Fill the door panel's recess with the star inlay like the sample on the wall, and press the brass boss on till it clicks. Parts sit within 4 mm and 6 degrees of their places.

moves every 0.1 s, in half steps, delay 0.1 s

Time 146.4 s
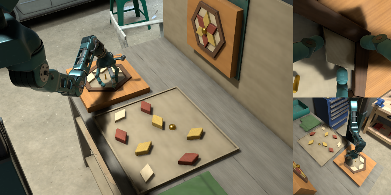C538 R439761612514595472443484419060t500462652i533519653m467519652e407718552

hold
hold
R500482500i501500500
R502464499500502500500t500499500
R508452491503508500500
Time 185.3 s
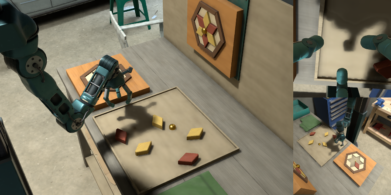C538 R455751557509600496511495401061t500462652i533519652m466519652e410730506

R509502369503520510500
R509504371503518510500
R510506386503516508500
R508512407503514508500
R504524441
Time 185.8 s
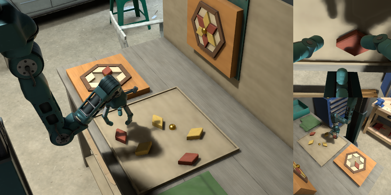C538 R456752527501600500496500400061t500462652i533519652m466519652e403732494

R503532472500504503500
R501524492
hold
hold
hold
R500518500
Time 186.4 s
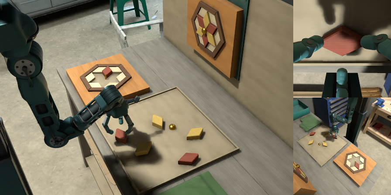C538 R457757524500600500495500400061t500462652i533519652m466519652e400732493

R500534500
R500544500
R502538499
R500524500
R500510500
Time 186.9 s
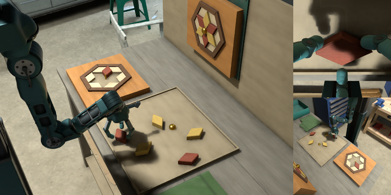C538 R457765523500600500495500400061t500462652i533519652m466519652e397732492

hold
hold
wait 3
R498498501
hold
hold
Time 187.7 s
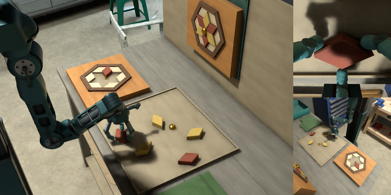C538 R457765524500600500495500400061t500462652i533519652m466519652e396732492

hold
Rt500505500i496498500m504498500
hold
Rt500505500i496498500m504498500
Rt500501500i499500500m501500500
Rt500503499i496498499m505497499
Rt500507498i492495497m509495497
Rt500509497i489494496m512493496
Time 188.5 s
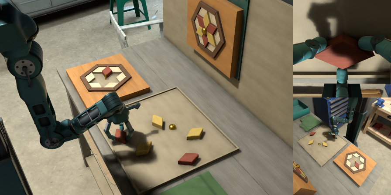C538 R457765524500600500495500400052t500467652i530517652m470518652e396732492

Ri490494497
R500488500t500507498
R500470500
R507448502498494494500
R517434505494482482500
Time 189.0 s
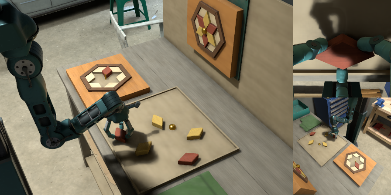C538 R457761524500600500495500400050t500468652i529517652m470517652e399732493

R531432511491468469500
R542442518487456457500
R548452526482448451500
R547458534482444448500
R545460541482442448500
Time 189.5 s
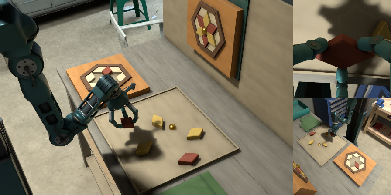C538 R467746528534594495527485405050t500468652i529517652m470517652e405732496

R541458546482442451500
R536454553480440452500
R531452559480440452500
R523454568480440452500
R518456575479440453500
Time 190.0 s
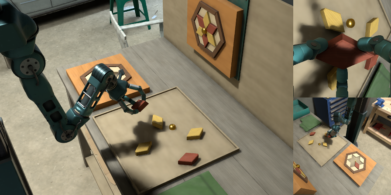C538 R478734542571570510557452434050t500468652i529517652m470517652e407731500

R512460580477438454500t500506498i491496497
R507462586474438457500i491496497
R499468592472438458500i490496497
R492474597471436459500i490496497
R484484599470436462500i490496497
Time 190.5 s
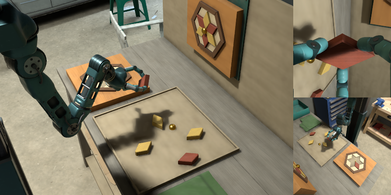C538 R480724564580545539555419481050t500468652i529517652m470517652e410730507

R478490601469436463500i490496497
R472498603466436466500i490497497
R465506604464436467500i490497497
R458514602464436470500i490497497
R452522598462436471500i490497497
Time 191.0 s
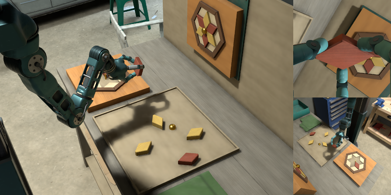C538 R473723592562539568524408531050t500468652i529517652m470517652e412726518

R447528595461436472500i490497497
R443532590459436474500i490497497
R439536581459438476500i490497497
R436540573457438478500i490497497
R432542566456438479500i490497497
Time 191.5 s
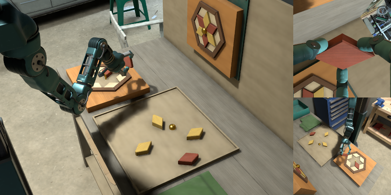C538 R457732615530556578476426562050t500468652i529517652m470517652e412720532

R430544557456438479500i490497497
R432542546454438480500i490497497
R432542536452438481500i490497497
R434538526452438481500i490497497
R435534518454438483500i490497497
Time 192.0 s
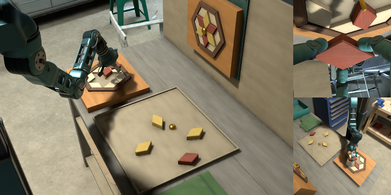C538 R439744627503582558430461560050t500468652i529517652m470517652e408711546

R438528508452440484500i490497498
R442524500451442483500i490498498
R447518494452444484500i490498498m512493496
R454510490456448486500i490497497
R464506490463458488500i490497497
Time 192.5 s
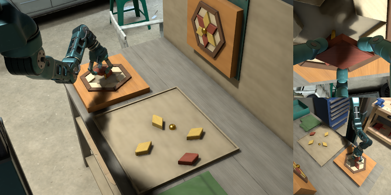C538 R424751627496598517403492525050t500468652i529517652m470517652e401701557

R475508491473470491500i490498497
R487508493486484495500i490498497
R496504495496494498500i490498497
Ri490498498
R500498500500500500500i490498498
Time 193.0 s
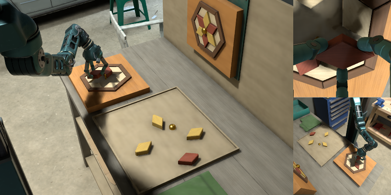C538 R420752625500600500400500507050t500468652i529517652m470517652e398698560

Ri490498498
Ri489498497
R500504500i489498497
R503510498500502500500t500505499i489498497
R505516496498504501500i490498497
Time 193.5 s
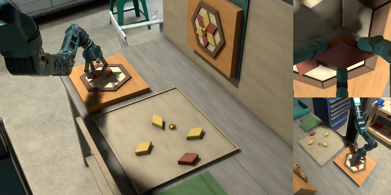C538 R420753625500600500400500507050t500468652i529517652m470517652e398698560

R506518501i490498497
R504520502501500502500i490498497
R503522500i490498497
R502520499i490498497
R499516498i490498497
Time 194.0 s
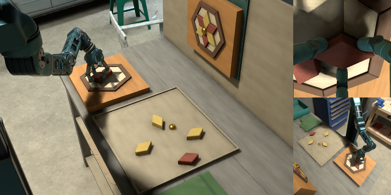C538 R421759625499600500400499508050t500468652i529517652m470517652e399698560

R497510500i490498497
R496506498i490498497
R497502500i490498497
Ri490498497
Ri490498497
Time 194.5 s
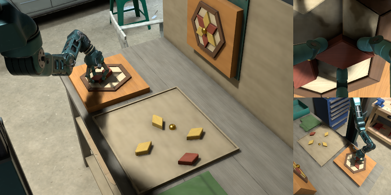C538 R420760625499600500400499508050t500468652i529517652m470517652e399698560

Ri490498497
Ri490499497
Rt500503499i495499499m506497498
Rt500499500i500500501m501500500
Ri501500500m499500500
Rt500498500i501501500m499501500
Rt500498500i502501499m498501500
Rt500497500m498501500
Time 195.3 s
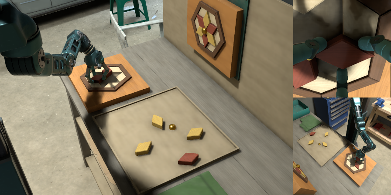C538 R420760625499600500400499508055t500465652i531518652m468519652e399698560

Rt500497500
Ri501501500
Ri501501501
Rt500499500
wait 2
R500482500t500499500i501500500
R502462499
R512454493500502500500
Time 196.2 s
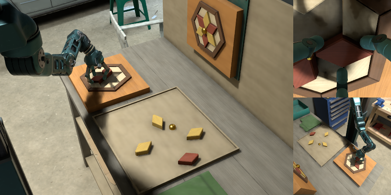C538 R420758625499600500400499508060t500462652i533519652m467519652e399698560

R526462482500506500500
R556476464500512500500
R582492446499518498500
R601500431499522498500
R605500423500524500500
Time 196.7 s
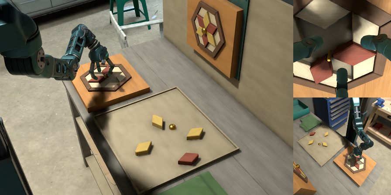C538 R433751616500600500402500518061t500461652i533519652m467519652e406704554

R605500417500524500500
R604500416498524501500
R602500413497524500500
R599500409499526498500
R597500406499524498500
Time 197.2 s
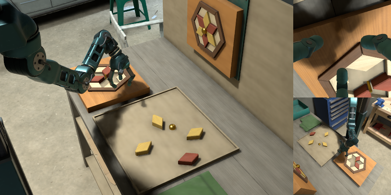C538 R460751595499600500408499538061t500461652i533519652m467519652e419711542

R593500404500524500500
R590500401500524500500
R588500398499524498500
R587500397499524498500
R581500396499524498500
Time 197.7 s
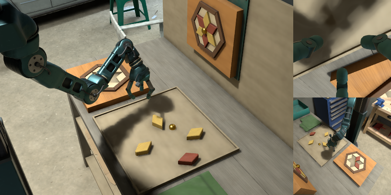C538 R483751569499600500418499558061t500461652i533519652m467519652e429714530

R579500393499524498500
R576500390499524498500
R572500388500524500500
R571498386500524500500
R567498384499524498500
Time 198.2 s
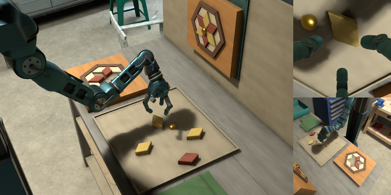C538 R503751541499600501432499574061t500461652i533519652m467519652e440714519

R563500382499524498500
R560500382499524498500
R557500379499524498500
R552500378499524498500
R547500379499524498500
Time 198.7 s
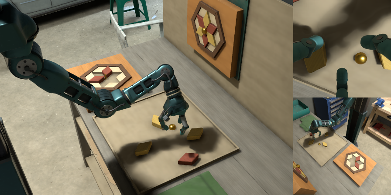C538 R519751510500600501450499587061t500461652i533519652m467519652e450710506

R540504392498522501500
R531510410498518501500
R520522444499512498500
R507530474
R502522493499502498500
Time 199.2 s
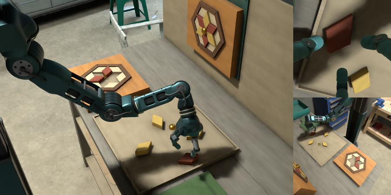C538 R527755488500600500464500593061t500461652i533519652m467519652e456706497

hold
hold
hold
R500518500
R498536501
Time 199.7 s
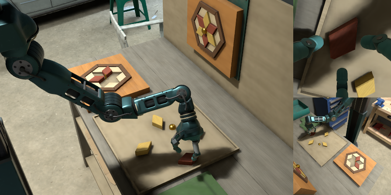C538 R527757487500600500464500593061t500461652i533519652m467519652e455706497

R498544501
R500538500
R500524500
hold
hold
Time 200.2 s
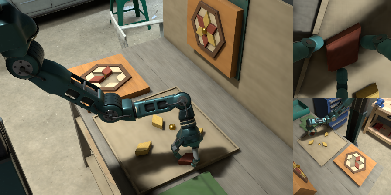C538 R527765487500600500464500593061t500461652i533519652m467519652e455707497

hold
Rt500504500i496498500m504498500
hold
Rt500504500i496498500m504498500
Rt500501500i499499500m501500500
Rt500503499i495497498m505497498
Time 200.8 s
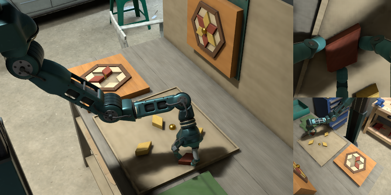C538 R527765487500600500464500593054t500465652i530518653m470518653e455707497

Rt500507498i491495497m509495497
Rt500509497i489494496m511494496
hold
R500490500m509495498
R500470500i491495498
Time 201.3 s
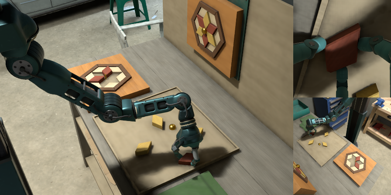C538 R527765487500600500464500593050t500465652i528516651m472516651e455707497

R496448508500496500500
R486434524500490500500
R468440550500478500500
R449462581500464500500
R433486603500452500500
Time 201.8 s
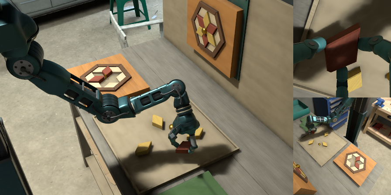C538 R521752497501600500451500587050t500465652i528516652m472516652e449711501

R426498614501448502500
R426500616500446503500
R426500616501446502500i492494497m508494497
R426500616500446500500i492494497m508494497
R426500616500446500500i492494497m508494497
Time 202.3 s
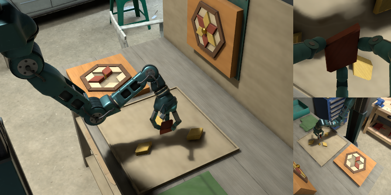C538 R502751526501600500416501555050t500465652i528516652m472516652e433721510

R426500616501446502500i492494497m508494497
R426500614501448502500i492494497m508494497
R428500615501448502500i492493497m508494497
R428500615501446502500i492493497m508494497
R428500615501446502500i492493497m507493497
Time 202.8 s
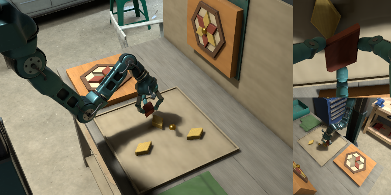C538 R483751556500600499400500510050t500465652i528516652m472516652e422723518

R426500616501446502500i492493497m507493497
R426500616503448500500i493493497m507493497
R426500616503448500500i493493497m507493497
R428500615501446502500i493493497m507493497
R428500615501446502500i493493497m507493497
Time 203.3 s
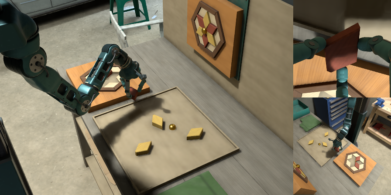C538 R464751586500600499407500463050t500465652i528516652m472516652e416721529

R428500615501446502500i493493497m507493497
R426498616503446500500i493493497m507493497
R428498612503448500500i493493497m507493497
R433500606503452500500i493492497m507493497
R447502585500460500500i493492497m507493497
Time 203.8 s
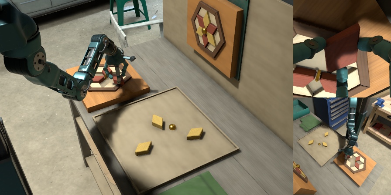C538 R445751615500600499434500425050t500465652i528516652m472516652e412713543

R464504558500474500500i493492497m506493497
R481506530503486500500i494492497m506493497
R493504511i494492497m506493497
Ri494492498m506493498
Rt500509498i494492498m506493498
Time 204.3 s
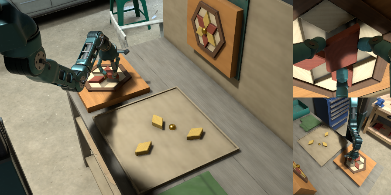C538 R440752624500600500445500417050t500465652i528516652m472516652e411709547

Ri494492498m506493498
Ri494492497m506492497
Ri494492497m506492497
R502506499502500499500i494492497m506492497
R500512497503498498500i494492497m506493498
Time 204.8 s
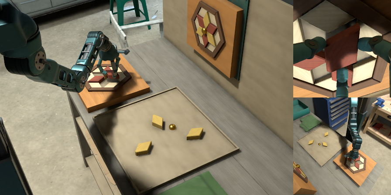C538 R440753624500600501444501417050t500465652i528516652m472516652e411710547

R496518498i494492497m506493498
R496520501502500499500i494492497m505492498
R497522502i494492498m506492498
R498522501i494492498m506492498
R500518500i495492498m506492498
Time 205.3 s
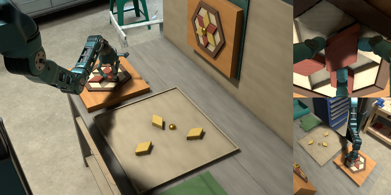C538 R440758624501600502445502417050t500465652i528516652m472516652e410711545

R503514498i494492497m505492497
Ri494492497m505492497
R503504498i495492497m505492497
Ri495492498m505492498
R502500499i495492498m505492498
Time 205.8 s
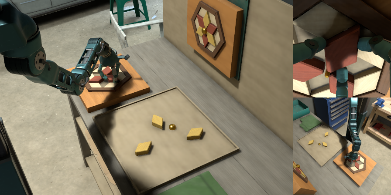C538 R440760623501600502445502417050t500465652i528516652m472516652e410712545

Rt500510497i495492498m505492498
Ri495492498m505492498
Rt500507498i496494499m504494499
Rt500502500i499498500m501498500
Rt500499500i501500500m499500500
Rt500499500
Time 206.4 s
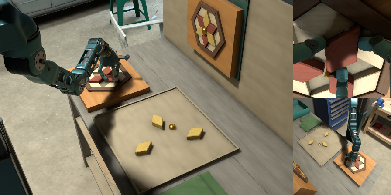C538 R440760623501600502445502417052t500465652i529517652m471517652e410712545

Rt500498500i502501500m498501500
hold
hold
Ri502501500m498501500
Ri502501500m498501500
Ri502501500m498501500
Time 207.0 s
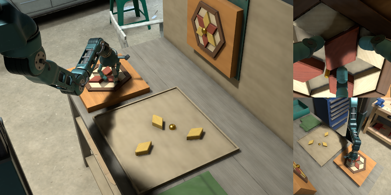C538 R440760623501600502445502417059t500462652i533519652m468519652e410712545

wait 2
R500480500t500499500i501501500m499501500
R502462499
R509454488500506500500
R521464471500516500500
R540478444500532500500
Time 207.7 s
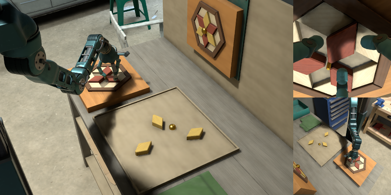C538 R441753622502600502442503418061t500461652i534519652m467519652e411712544

R557492420498546501500
R572500400498558501500
R579500393498562501500
R580500389498564501500
R580500389498566501500
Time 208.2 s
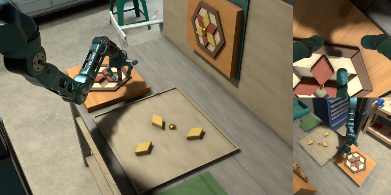C538 R458751599501600502412502452061t500461652i534519652m466519652e415718533

R580502389498566501500
R580502389498564501500
R580500389498564501500
R579500390497564500500
R579500390497564500500
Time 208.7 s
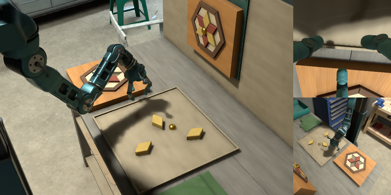C538 R478751570500600501400500508061t500461652i534519652m466519652e423721524

R579500393498562501500
R570504402498556501500
R558510419498548501500
R536522449499530498500
R519530475499514498500
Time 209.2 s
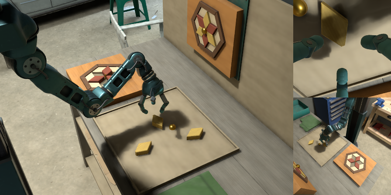C538 R496753546500600501416499554061t500461652i534519652m466519652e432719519

R505526493
hold
hold
R500498500500500500500
R500502500
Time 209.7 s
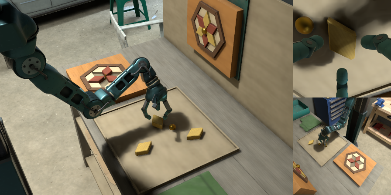C538 R497757544500600500418500557061t500461652i534519652m466519652e431719518

R500516500
R498534501
R500542500
R500540500
R500524500
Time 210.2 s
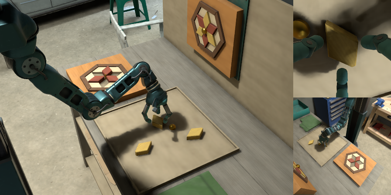C538 R497764544500600500418500557061t500461652i534519652m466519652e430720517

hold
R500500500
hold
Rt500503500i498499500m502499500
Rt500505500i496498500m504498500
Rt500505500
Rt500504500i496498500m504498500
